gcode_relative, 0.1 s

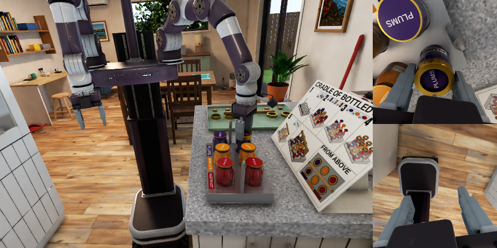R 362 -137 174, -1 0 -100, 23 -97 0, 68. L 459 426 116, 0 0 -100, -70 72 0, 56. Base. Camera 1096 170 480, -90 6 -43, 10 99 -6

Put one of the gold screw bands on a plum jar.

T2 G91 G1 X0.0 Y0.0 Z0.0 A0.0 B0.0 C0.0 S46.6
